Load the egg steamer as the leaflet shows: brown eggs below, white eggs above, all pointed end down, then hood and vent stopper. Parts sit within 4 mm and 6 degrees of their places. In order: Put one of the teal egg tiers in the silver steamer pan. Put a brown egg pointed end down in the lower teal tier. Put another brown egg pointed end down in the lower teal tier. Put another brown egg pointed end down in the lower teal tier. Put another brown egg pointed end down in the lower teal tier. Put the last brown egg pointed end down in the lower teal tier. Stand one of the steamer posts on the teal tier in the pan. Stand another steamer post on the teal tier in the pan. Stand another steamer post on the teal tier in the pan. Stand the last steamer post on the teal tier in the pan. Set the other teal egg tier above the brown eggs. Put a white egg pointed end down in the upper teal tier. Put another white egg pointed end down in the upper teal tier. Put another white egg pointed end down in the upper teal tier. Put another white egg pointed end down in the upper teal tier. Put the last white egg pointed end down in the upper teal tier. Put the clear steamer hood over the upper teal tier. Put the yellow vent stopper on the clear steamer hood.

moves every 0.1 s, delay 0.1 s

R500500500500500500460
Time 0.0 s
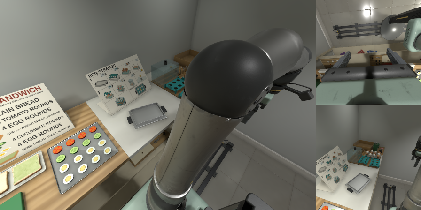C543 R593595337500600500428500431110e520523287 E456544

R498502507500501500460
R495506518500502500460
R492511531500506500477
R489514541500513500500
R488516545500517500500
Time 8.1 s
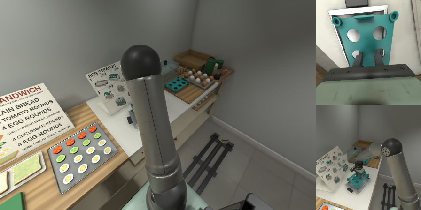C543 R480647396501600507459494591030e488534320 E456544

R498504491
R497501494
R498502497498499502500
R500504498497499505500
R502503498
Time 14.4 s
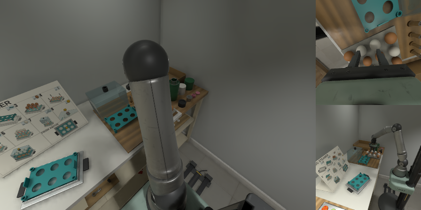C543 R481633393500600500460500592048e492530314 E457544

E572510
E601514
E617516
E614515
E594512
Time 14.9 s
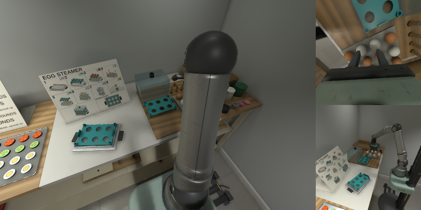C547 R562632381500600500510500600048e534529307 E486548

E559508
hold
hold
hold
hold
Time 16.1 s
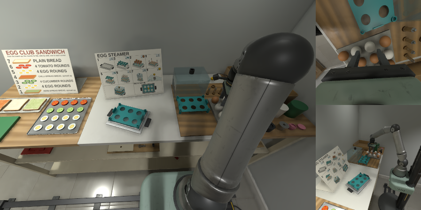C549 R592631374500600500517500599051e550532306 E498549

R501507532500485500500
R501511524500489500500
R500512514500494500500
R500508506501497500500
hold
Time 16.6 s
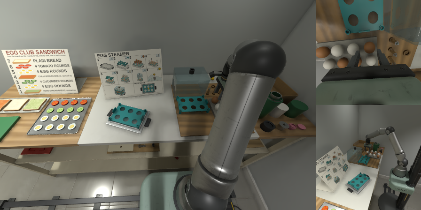C549 R592636387500600500497500600051e554538315 E498549

hold
hold
hold
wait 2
R500511500
R501521500
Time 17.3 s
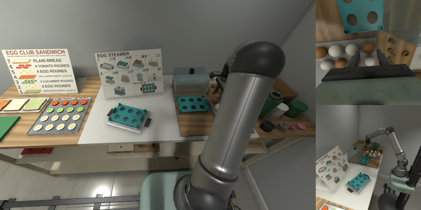C549 R592637387500600501496499600051e554539315 E498549

R501522500
R500518500
R499513500
R500508500
R500503500
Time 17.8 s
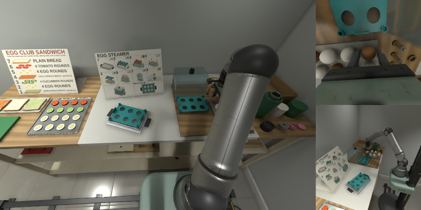C549 R592647387500600500496500600051e555542318 E498549

hold
R500500500
R500500500499500500487
hold
hold
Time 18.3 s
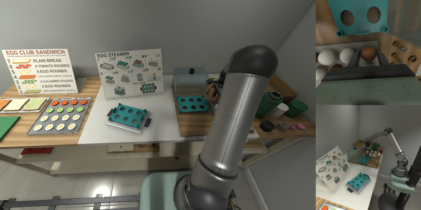C549 R592647387500600500496500600043e555542319 E498549

hold
R500494499
R500482499
R495469499
R485461497
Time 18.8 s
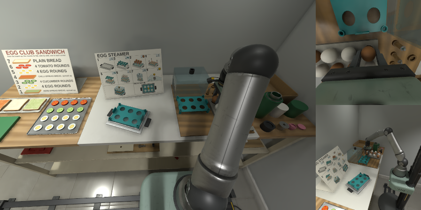C549 R592642387500600500496500600042e553539316 E498549

R472463495
R460470492
R452478490
R449484490
R447490490500499501500
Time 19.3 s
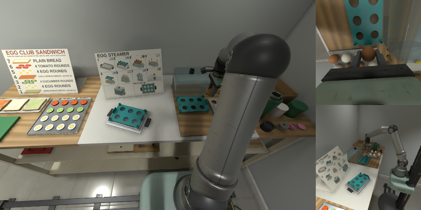C549 R572625383500600500496500600042e542530304 E498549

R445494489
R445497489
R446499489
R446500489
R445501489500499500500
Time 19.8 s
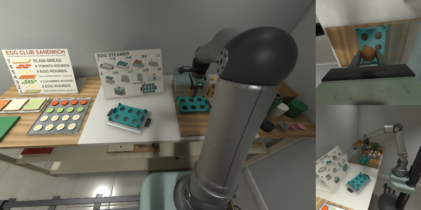C549 R542623377500600500495500600042e533525295 E498549

R445503489
R445504489
R446504489
R446505489500499500500
R446505490
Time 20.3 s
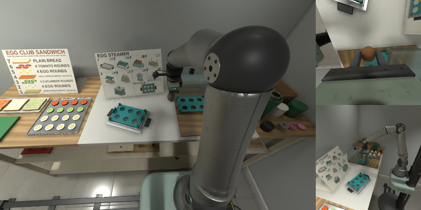C549 R511625371500600500494500600042e526525292 E498549

R446505490500499501500
R446505489
R445506489
R446506489
R446506489500499500500e483508511
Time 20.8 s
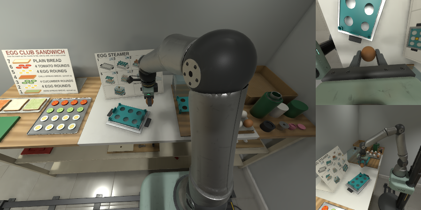C549 R480628365500600500493500600042e517527295 E498549

R446507489
R446508490
R446509489
R447510489500499501500
R455512491
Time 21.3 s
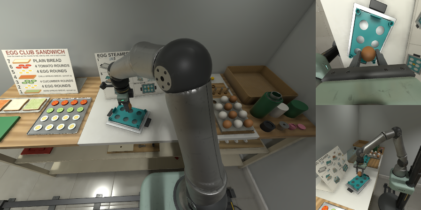C549 R450632359500600500492500600042e504533301 E498549

R467513494
R481509496
R493504498
hold
hold
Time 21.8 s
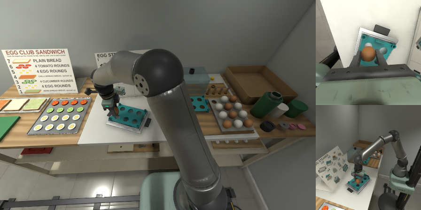C549 R438637356500600500491500600042e498537303 E498549

hold
hold
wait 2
R500507500
R500514500
R500516500
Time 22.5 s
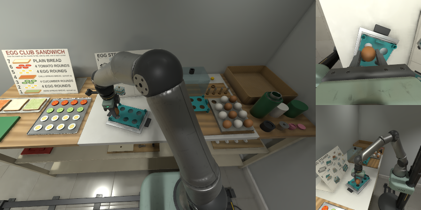C549 R438640357500600500492500600042e497538304 E498549

R500514500
R500512500
R500509500
hold
hold
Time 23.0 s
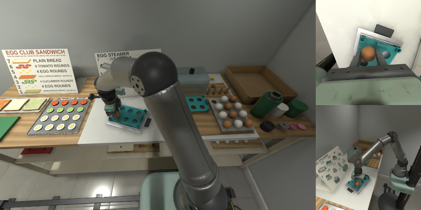C549 R438646357499600500492500600042e496540306 E498549

hold
R500500499499500500510
R500500499499500500509
hold
hold
R500494501
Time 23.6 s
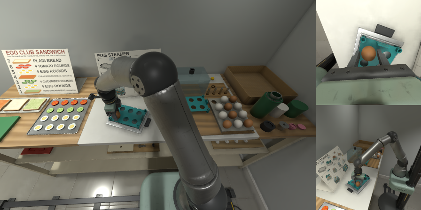C549 R438646356499600499492501600051e496540306 E498549

R500483501
R507477499
R519477498500499500500
R533481497500497501500
R545486495499495502500
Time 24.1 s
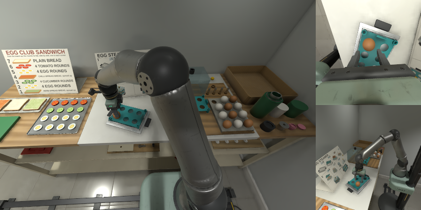C549 R446635356499600499489500599051e504533300 E498549

R552490495499493502500
R554493495499492501500
R554495494499492501500
R554496495499492502500
R553497495499493502500
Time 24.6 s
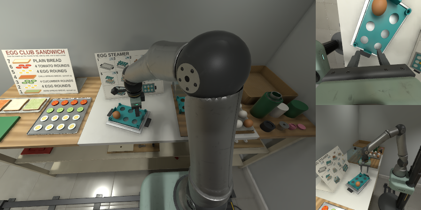C549 R476631353495600498475501597051e520525290 E498549

R553498494499493501500
R554498494498492501500
R554499495498492502500
R554500495499492502500
R554500494499492501500
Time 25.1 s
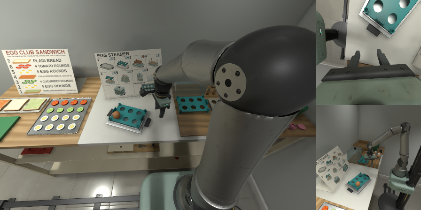C549 R506631349491599495461502592051e530521280 E498549

R554499494499492501500
R554500495499492502500
R554500495499492502500
R554501494498492501500
R554501494499492501500
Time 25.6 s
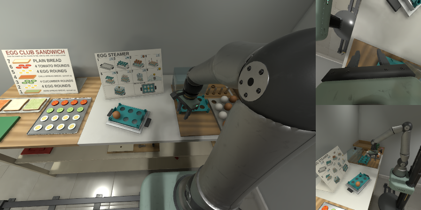C549 R536631346489599491447502585051e535521278 E498549

R554501495499492502500
R554502495499492502500
R554502495499492501500
R554502494499492501500
R554503495499492501500
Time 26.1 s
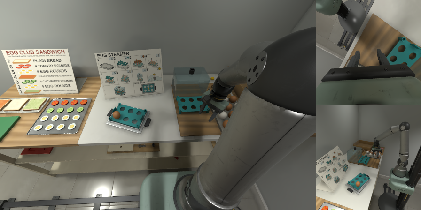C549 R566631343486598488435500576051e541522283 E498549

R554504494499492501500
R553506494499493501500
R546508495499496501500
R534510497
R519508498500499500500
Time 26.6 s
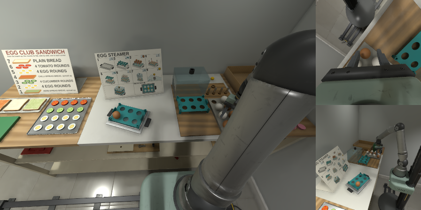C549 R592635340485598485427500569051e551527293 E498549

R507504499
R501501500500500499500
hold
hold
hold
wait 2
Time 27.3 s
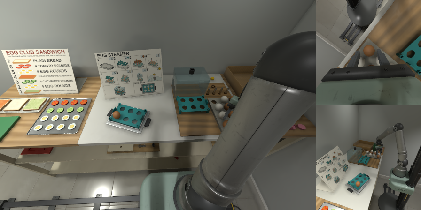C549 R594636340486598485427500568051e552527294 E498549

R500510501
R499520501
R499522501
R500518500
R500513500
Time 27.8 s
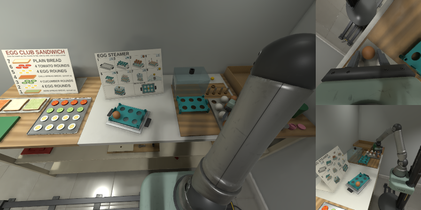C549 R594645340486598484427500568051e554530299 E498549

R500509500
R500504500
hold
R500500500500500500487
hold
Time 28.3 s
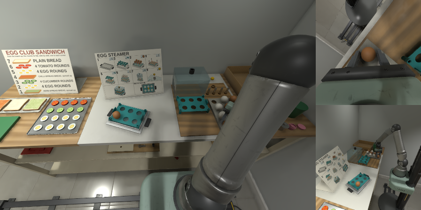C549 R594647340486598485427500568042e555530300 E498549

R500500500
hold
R500498500
R500490500
R498482500
R488482502
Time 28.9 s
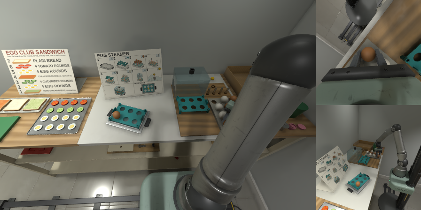C549 R593643340486598485427500568041e553529298 E498549

R475485505
R461489509500498500500
R452492510500497500500
R448494510500497500500
R448494510500497501500
